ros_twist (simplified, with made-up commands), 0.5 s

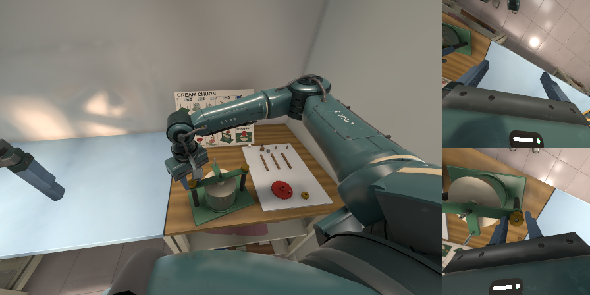R 407 -69 1012, 0 0 -100, -29 96 0, 36. L 338 214 1201, 0 0 -100, 0 100 0, 110. Base. Camera 106 -35 1410, 69 -31 -66, -42 -91 0

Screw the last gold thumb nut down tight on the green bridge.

right_twist: {linear: {x: 0.000, y: 0.001, z: 0.000}, angular: {x: -0.01, y: 0.01, z: 0.12}}
right_gripper: {position: 0.000}
left_twist: {linear: {x: 0.000, y: 0.000, z: 0.000}, angular: {x: 0.00, y: 0.00, z: 0.00}}
left_gripper: {position: 0.110}
cmd_vel: {linear: {x: 0.000, y: 0.000}, angular: {z: 0.000}}
